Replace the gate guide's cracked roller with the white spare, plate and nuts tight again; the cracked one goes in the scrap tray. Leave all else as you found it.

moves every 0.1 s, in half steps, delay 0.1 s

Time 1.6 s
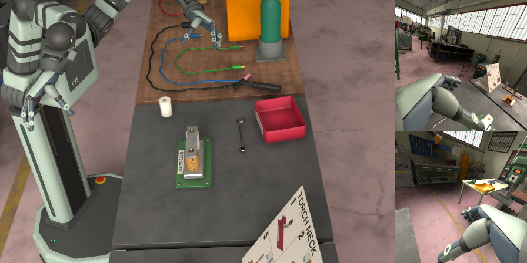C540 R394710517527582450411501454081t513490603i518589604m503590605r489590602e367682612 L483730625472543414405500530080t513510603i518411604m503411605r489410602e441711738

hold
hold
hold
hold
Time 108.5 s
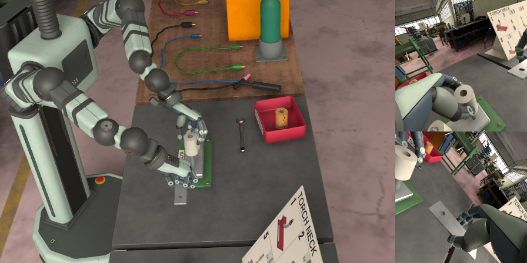C540 R466776520500600500600500499026t513519604i520557605m505558605r492536547e385714561 L473778567495585447400499507033t512485604i519440605m505439605r491464547e429715657

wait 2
L499500503
L499504503
L498504504
Rt503521494 L498504504
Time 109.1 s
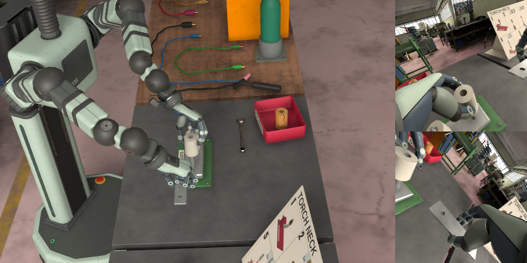C540 R466776520500600500600500499026t513519604i520557605m505558605r492536547e385714561 L473779567495585447400499507033t512485604i519440605m505439605r491464547e430715657

L498504504
hold
hold
hold
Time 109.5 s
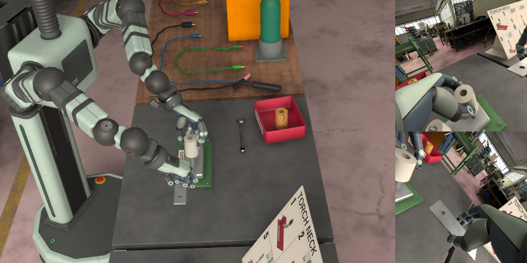C540 R466777520500600500600500499026t514519604i520557605m505558605r492536547e385714561 L473779567495585447400499507033t512485604i519440605m505439605r491464547e430715657

hold
hold
hold
L497498502
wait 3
L499506503
L499516503
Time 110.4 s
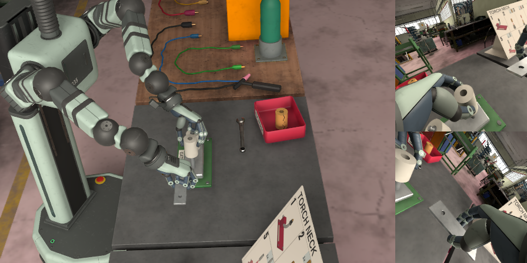C540 R466776520500600500600500499026t514519604i520557605m505558605r492536547e385714561 L473780567495585447400499507033t512485604i519440605m505439605r491464547e430716656

L498526504
L498534504
L498538504
L498536504e514530493
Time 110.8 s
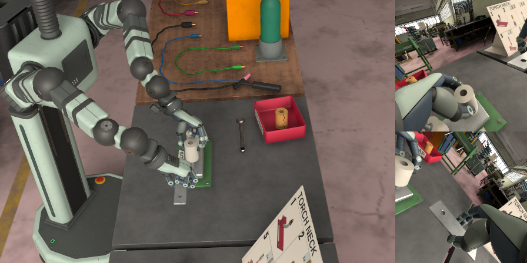C540 R466776520500600500600500499026t514519604i520557605m505557605r492536547e385714561 L473786567495585447400498507033t512485604i519440605m505439605r491464547e431719655

L498530504e517530496
L501520504e512522497
L499508503e508516497
Rt501521494 L498500504e503508498
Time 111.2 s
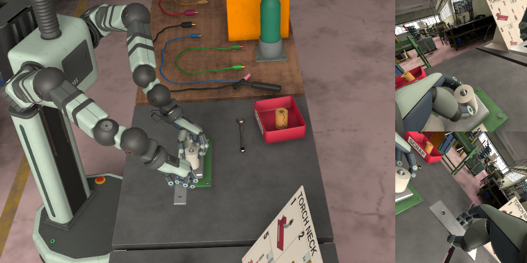C540 R466776520500600500600500499026t514519604i520557605m505557605r492536547e385714561 L473792567495585447400498507033t512485604i519440605m505439605r491464547e434723655

hold
hold
hold
L499502503
